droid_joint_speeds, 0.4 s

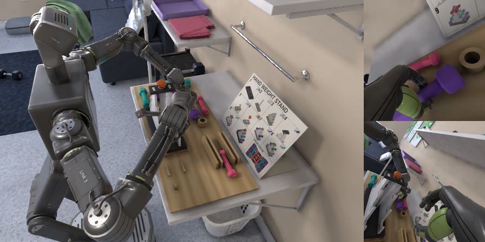R joints 97 78 -78 125 122 -41 -21, 400 -155 358, 21 42 -88, 40 79 47, 35, tips 15 22 124, 24 72 125, 6 72 125, -10 40 66, -21 39 60. L joints 95 39 -122 90 64 -52 79, 556 233 48, -18 -3 -98, -96 -23 18, 23, tips 16 -29 124, 22 -68 125, 6 -68 125, -10 -40 62, -21 -40 56. Torso joints 453. Base. Camera 195 -856 953, 22 72 -66, 96 -29 -1

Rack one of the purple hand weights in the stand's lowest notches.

[0.00, 0.00, 0.00, 0.01, 0.00, 0.00, 0.01, 0.63, 0.000, 0.000, 0.000, 0.000, 0.000, 0.000, 0.000, 0.000, 0.000, 0.000, 0.000, 0.000, 0.000, 0.000, 0.000, 0.37, 0.59, -0.09, 0.52, -0.17, 0.23, -0.51, 0.91, 0.000, 0.000, 0.000, 0.000, 0.004, -0.003, 0.000, 0.003, -0.001, 0.000, -0.001, -0.007, -0.001, -0.001, -0.006, -0.001, 0.000, 0.000, 0.000]
